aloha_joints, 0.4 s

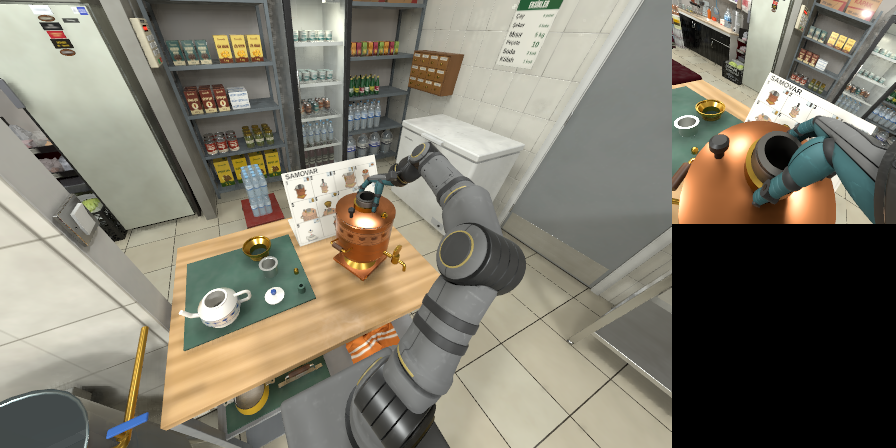R joints 76 35 54 73 12 64 -30, 505 -206 1144, -2 41 -91, 100 5 0, 69, tips 12 -2 106, 17 80 106, 3 79 106. Torso joints 578. Base. Camera 16 123 1559, 68 -31 -66, -42 -91 0
[1.324, 0.608, 0.945, 1.267, 0.201, 1.124, -0.531, 0.86, 0.012, -0.002, 0.106, 0.017, 0.080, 0.106, 0.003, 0.079, 0.106, 0.578, 0.000, 0.000, 0.000]

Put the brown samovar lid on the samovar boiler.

[1.324, 0.609, 0.945, 1.267, 0.201, 1.123, -0.533, 0.94, 0.012, -0.005, 0.105, 0.017, 0.084, 0.106, 0.003, 0.082, 0.106, 0.578, 0.000, 0.000, 0.000]
